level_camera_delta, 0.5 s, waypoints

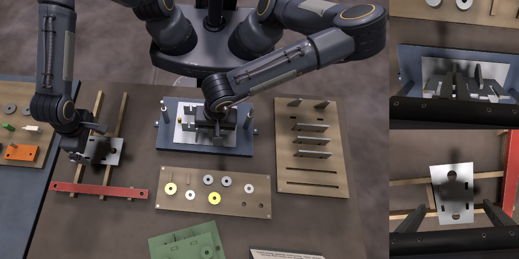R -321 732 279, 0 100 0, -9 0 -100, 108. L 47 738 316, 0 100 -1, -100 0 9, 5. Base. Camera 801, -1 91 40, 100 2 0

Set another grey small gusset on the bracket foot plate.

R500500500 L500512501501500500511 B500500500
